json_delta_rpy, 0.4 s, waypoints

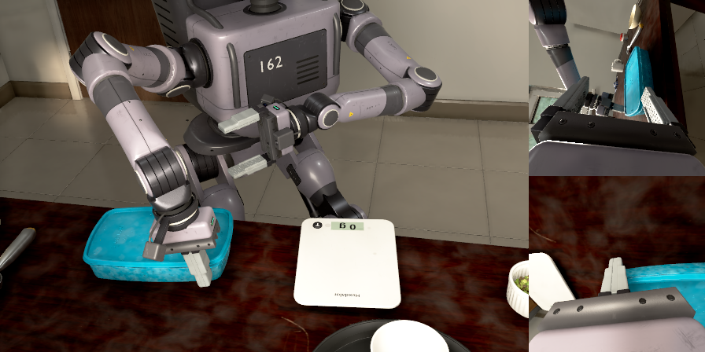R 537 -427 40, 11 14 -98, -59 -79 -18, 0. L 351 -263 132, -2 -100 -8, -1 8 -100, 94. Camera 1223 -669 705, -73 40 -55, 52 85 -7

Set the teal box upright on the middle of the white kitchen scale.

{"right": {"position": {"x": -25.4, "y": 39.8, "z": 0.2}, "rotation": {"roll": -0.9, "pitch": 1.2, "yaw": 11.7}}, "left": {"position": {"x": -0.2, "y": 0.2, "z": 0.2}}}
